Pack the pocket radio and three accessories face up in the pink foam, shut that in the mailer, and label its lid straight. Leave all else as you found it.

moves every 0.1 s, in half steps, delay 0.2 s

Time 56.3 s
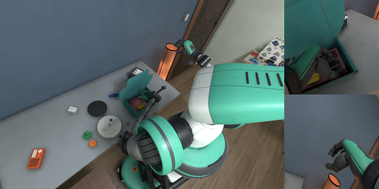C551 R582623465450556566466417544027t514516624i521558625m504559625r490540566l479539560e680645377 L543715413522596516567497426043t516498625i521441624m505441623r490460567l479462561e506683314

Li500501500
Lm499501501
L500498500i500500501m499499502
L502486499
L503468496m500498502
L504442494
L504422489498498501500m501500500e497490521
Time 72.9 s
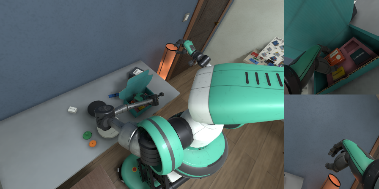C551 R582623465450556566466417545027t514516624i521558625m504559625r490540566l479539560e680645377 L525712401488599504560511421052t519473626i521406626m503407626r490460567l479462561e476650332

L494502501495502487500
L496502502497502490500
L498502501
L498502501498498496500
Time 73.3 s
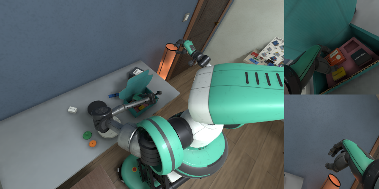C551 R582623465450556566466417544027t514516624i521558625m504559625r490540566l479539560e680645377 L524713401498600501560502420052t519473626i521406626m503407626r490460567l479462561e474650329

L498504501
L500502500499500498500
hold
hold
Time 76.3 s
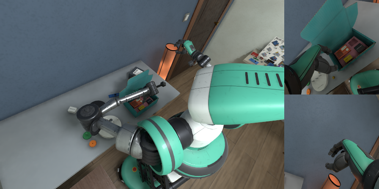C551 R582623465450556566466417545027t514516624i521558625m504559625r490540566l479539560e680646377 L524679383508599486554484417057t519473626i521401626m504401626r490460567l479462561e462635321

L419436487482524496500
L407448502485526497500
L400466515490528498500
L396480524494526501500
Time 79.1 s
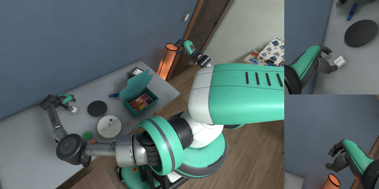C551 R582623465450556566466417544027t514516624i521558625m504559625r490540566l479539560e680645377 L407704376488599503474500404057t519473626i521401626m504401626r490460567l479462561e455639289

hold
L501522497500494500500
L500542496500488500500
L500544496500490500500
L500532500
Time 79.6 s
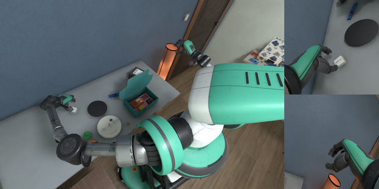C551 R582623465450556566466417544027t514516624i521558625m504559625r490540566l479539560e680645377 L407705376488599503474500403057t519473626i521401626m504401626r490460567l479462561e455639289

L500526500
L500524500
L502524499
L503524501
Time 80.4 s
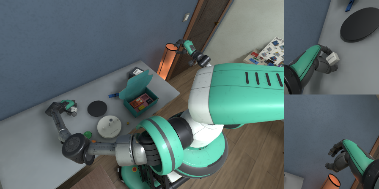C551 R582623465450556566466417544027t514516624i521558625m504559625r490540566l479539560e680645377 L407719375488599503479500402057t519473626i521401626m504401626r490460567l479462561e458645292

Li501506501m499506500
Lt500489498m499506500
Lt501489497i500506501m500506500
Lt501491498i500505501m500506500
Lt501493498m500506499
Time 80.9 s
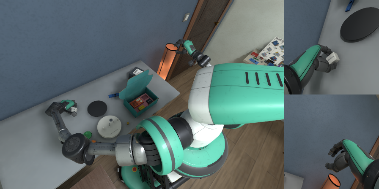C551 R582623465450556566466417544027t514516624i521558625m504559625r490540566l479539560e680645377 L407719375488599503479500402042t519463624i522406626m504407626r490460567l479462561e458645292

Lt500493498i500504501m500506500
Lt499493497i500503500
Lt498492497
Lt498491497
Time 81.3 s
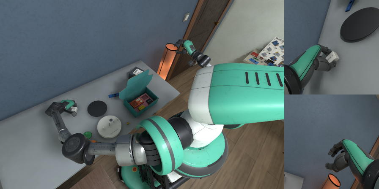C551 R582623465450556566466417544027t514516624i521558625m504559625r490540566l479539560e680645377 L407719375488599503479500402032t521457623i521409627m503411625r490460567l479462561e458645292

Lt499490496
hold
L500496500
L500478500
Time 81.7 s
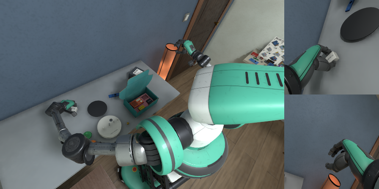C551 R582623465450556566466417544027t514516624i521558625m504559625r490540566l479539560e680645377 L407719375488599503479500402032t519456623i521409627m503411626r490460567l479462561e458645292

L504456503498498501500
L516434514492494502500
L534422527487490502500
L551416535484488504500
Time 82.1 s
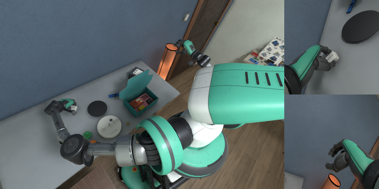C551 R581623465450556566466417545027t514516624i521558625m504559625r490540566l479539560e680645377 L407714375488599502480499402031t520456622i521408627m503410626r490460567l479462561e457643290

L561416532480486506500e487456505
L567416526478484505500e491462509
L573420519479484504500
L578426512481484503500
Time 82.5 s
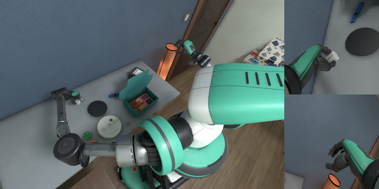C551 R582623465450556566466417544027t514516624i521558625m504559625r490540566l479539560e680645377 L417697381485598489489487401031t520455622i521408627m503410626r490460567l479462561e454634289

L582430503481484503500
L588434496483486502500
L592440491485486501500
L595448488487484500500
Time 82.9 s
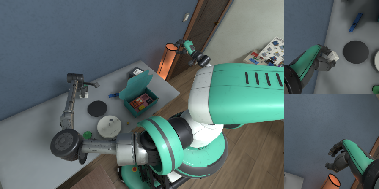C551 R582623465450556566466417544027t514516624i521558625m504559625r490540566l479539560e680645377 L433680383484595473502473404031t520455622i521408627m503410626r490460567l479462561e453629291

L597454484488484499500
L600462481488486499500
L604468479491486500500e501490524
L606478480496486500500e502490526
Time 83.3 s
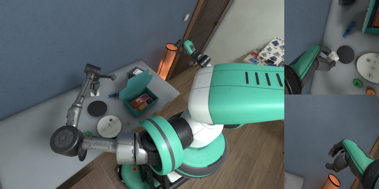C551 R582623465450556566466417544027t514516624i521558625m504559625r490540566l479539560e680645377 L451670381486592464512466407031t520455622i521408627m503410626r490460567l479462561e453627293

L607486481498486501500
L610496487501486502500
L610506491503486501500
L608518497506486504500
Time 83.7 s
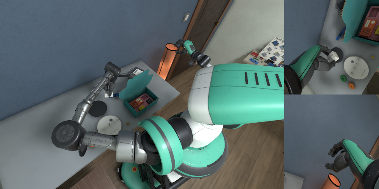C551 R582623465450556566466417545027t514516624i521558625m504559625r490540566l479539560e680646377 L473664377489591459522462410031t520455622i521408627m503410626r490460567l479462561e453625298

L606526505510486506500
L602534515514486506500
L599540522515486508500e535514578
L591548530518486509500e542500582
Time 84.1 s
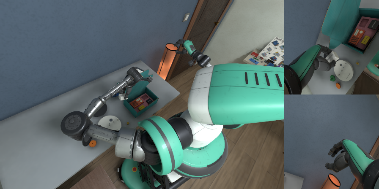C551 R582623465450556566466417544027t514516624i521558625m504559625r490540566l479539560e680646377 L500667376489592463535469412031t520455622i521408627m503410626r490460567l479462561e456629310

L584554538519488511500e547492584
L577560546520488512500e559506585
L572560553522488513500e569522577
L565564557522490513500e577532568
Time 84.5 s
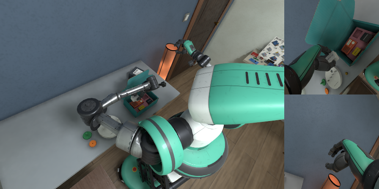C551 R582623465450556566466417545027t514516624i521558625m504559625r490540566l479539560e680645377 L519677383486595474545483412031t520455622i521408627m503410626r490460567l479462561e465630328

L559564560523490515500e580534560
L555566564523490515500e585534553
L550566567522490513500e588534545
L543560566521492514500e585530535
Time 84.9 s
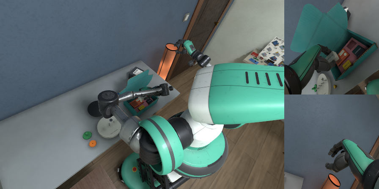C551 R582623465450556566466417545027t514516624i521558625m504559625r490540566l479539560e680645377 L533691396476596488553503415031t520455622i521408627m503410626r490460567l479462561e482636344

L536554558517494512500e576538522
L524536539513496507500e553536507
L510520520506498504500e528528497
L502508508e511518495
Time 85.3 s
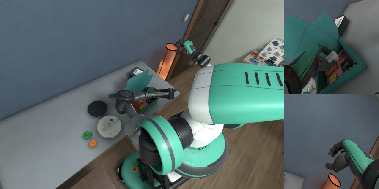C551 R582623465450556566466417545027t514516624i521558625m504559625r490540566l479539560e680645377 L543704411466594500557520421031t520455622i521408627m503410626r490460567l479462561e500643352

L498504501503500501500e502514495
Le500510496
L498500501
hold
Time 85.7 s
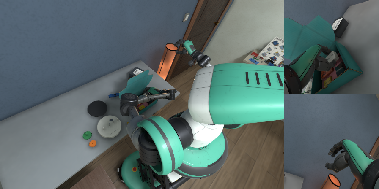C551 R582623465450556566466417544027t514516624i521558625m504559625r490540566l479539560e680645377 L544707414464593502558524422031t520455622i521408627m503410626r490460567l479462561e504648351

L500500500
L500500500
L495506503
L488514504497502499500
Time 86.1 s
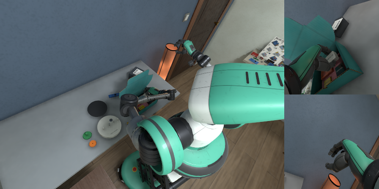C551 R582623465450556566466417545027t514516624i521558625m504559625r490540566l479539560e680645377 L544707414464593503558525422031t520455622i521408627m503410626r490460567l479462561e504648351

L487518505497504499500
L487518505497504499500
L491516505498504501500
L495512503
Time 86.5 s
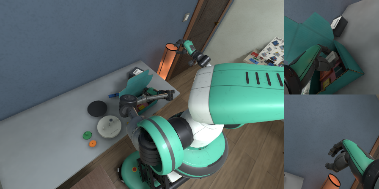C551 R582623465450556566466417545027t514516624i521558625m504559625r490540566l479539560e680645377 L542710415464593502556523420031t520455622i521408627m503410626r490460567l479462561e503649350

L500510500
L499510498
L502506499
L505500502
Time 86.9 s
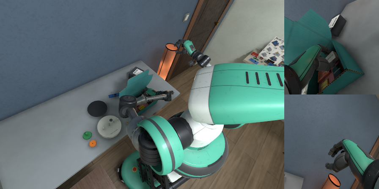C551 R582623465450556566466417545027t514516624i521558625m504559625r490540566l479539560e680645377 L541713415464593502555523420031t520455622i521408627m503410626r490460567l479462561e503650350

L510498502
L507498501499500498500e504508498
L503500501496500488500e486516487
L494502501495502478500
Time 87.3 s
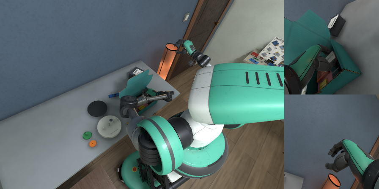C551 R582623465450556566466417544027t514516624i521558625m504559625r490540566l479539560e680645377 L542714415464593502555523420031t520455622i521408627m503410626r490460567l479462561e504650350

L489500501495502473500
L489500501495502473500
L494502501494500480500
L496504502496500488500
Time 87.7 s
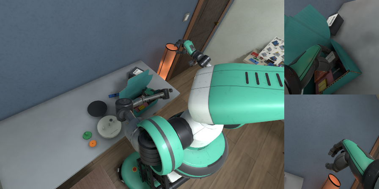C551 R582623465450556566466417544027t514516624i521558625m504559625r490540566l479539560e680645377 L542714416477597499557513419031t519455622i521408627m503410626r490460567l479462561e499653347

L496502505498506496500
L494500505500508500500
L495500503500506500500
hold
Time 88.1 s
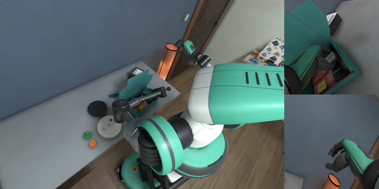C551 R582623465450556566466417544027t514516624i521558625m504559625r490540566l479539560e680645377 L541715416486599497555505417031t520455622i521408627m503410626r490460567l479462561e495653345

Lt498492497
hold
Lt501500500i500498500m500494500
Lt500499500
Lt500499500m500494500
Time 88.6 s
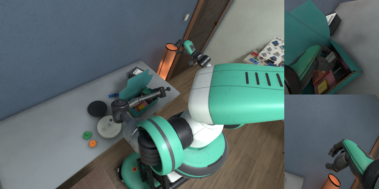C551 R582623465450556566466417544027t514516624i521558625m504559625r490540566l479539560e680645377 L540715416487599497554505416031t520455622i521408627m503410626r490460567l479462561e494653344

Lt499500500i500499500m500495500
Lm500498500
hold
Li500499500m500501500
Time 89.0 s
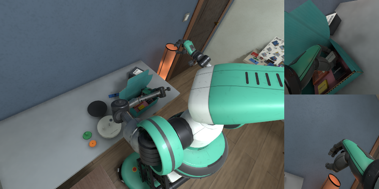C551 R582623465450556566466417544027t514516624i521558625m504559625r490540566l479539560e680645377 L540715416487599497554505416036t521455623i521405626m503404626r490460567l479462561e494653344

hold
Lm500501500
hold
hold
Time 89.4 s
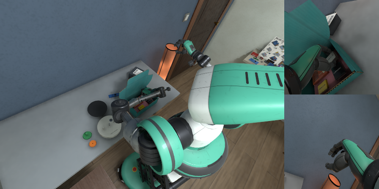C551 R582623465450556566466417544027t514516624i521558625m504559625r490540566l479539560e680645377 L540715416487599497554505416038t520456623i521404626m503403626r490460567l479462561e494653344

L500486500
L502470499
L507448492
L514432484
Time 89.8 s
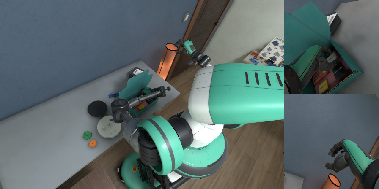C551 R582623465450556566466417544027t514516624i521558625m504559625r490540566l479539560e680645377 L540714416487599497554505416037t520456623i521404626m503404626r490460567l479462561e494652344

L523418479500508500500e489470510
L528412477499516498500i500499499m501499499e485464510
L527408477501522497500e481464507
L523406479501526497500e479464504
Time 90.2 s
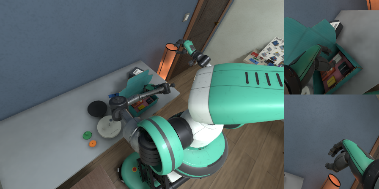C551 R582623465450556566466417544027t514516624i521558625m504559625r490540566l479539560e680645377 L544697413487599498550505414037t520456622i521404626m503404626r490460567l479462561e492648346

L512402480504528498500e471462497
L499400480505526497500e463460490
L481404480507522496500e454462481
L467408483508518498500
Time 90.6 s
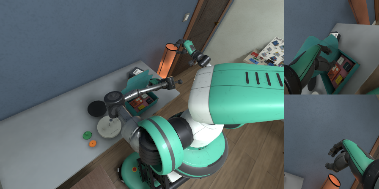C551 R582623465450556566466417544027t514516624i521558625m504559625r490540566l479539560e680645377 L548677409489599503533507406038t520456622i521403625m504403625r490460567l479462561e487640346

L453412488508514498500
L443418493510510497500
L432424499509506495500
L427430506507502496500
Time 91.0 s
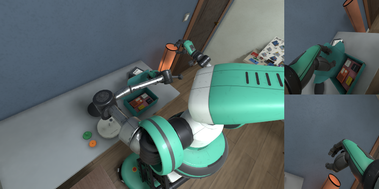C551 R582623465450556566466417544027t514516624i521558625m504559625r490540566l479539560e680645377 L542659406491599510522511403038t520456622i521403625m504403625r490460567l479462561e476632341

L424436514505498497500e461472459
L422442524504494498500
L422446535503492496500
L426454540500490496500
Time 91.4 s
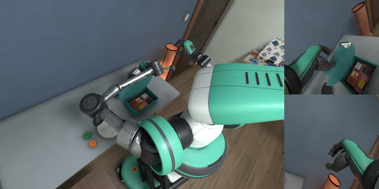C551 R582623465450556566466417544027t514516624i521558625m504559625r490540566l479539560e680645377 L525642408494598516521517404038t520456622i521403625m504403625r490460567l479462561e467627331

L455472525498492496500
L484492508
hold
hold
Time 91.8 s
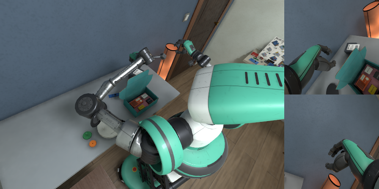C551 R581623465450556566466417544027t514516624i521558625m504559625r490540566l479539560e680645377 L512634414496599515526516405038t520456622i521403625m504403625r490460567l479462561e464624328

hold
hold
B499499501
B494496504
B487491509
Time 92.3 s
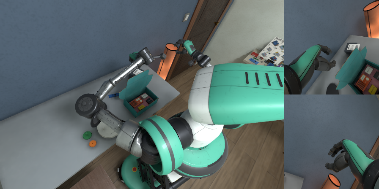C551 R582623465450556566466417544027t514516624i521558625m504559625r490540566l479539560e680645377 L512634414496599515526516405038t520456622i521403625m504403625r490460567l479462561e464624328

B480485514
L510494493 B475480518
B470477522
B466474525
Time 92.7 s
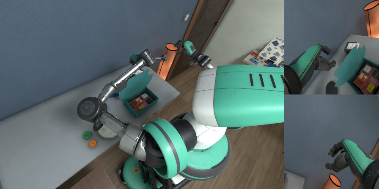C551 R582623464449556565465417544027t514516624i521558625m504559625r490540566l479539560e684645377 L513635411496599515528516405038t520456622i521403625m504403625r490460567l479462561e469624322

B463471527
B461469528
B461469529
B461470528
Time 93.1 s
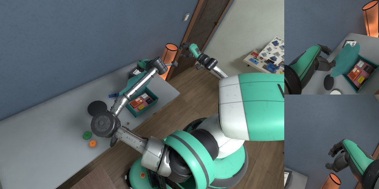C551 R588623455443556560462417541027t514516624i521558625m504559625r490540566l479539560e695645377 L525634397494599515536516408038t520456622i521403625m504403625r490460567l479462561e485624307

B463471526
B466474524
B471477522
B475481518
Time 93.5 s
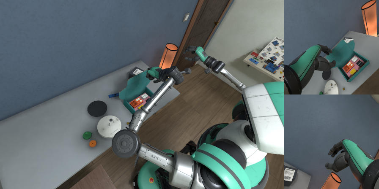C551 R597623447438556556459417537027t514516624i521558625m504559625r490540566l479539560e709645378 L538634383493599515543516411038t520456622i521403625m504403625r490460567l479462561e505624290

B481486513
B488491509
hold
hold
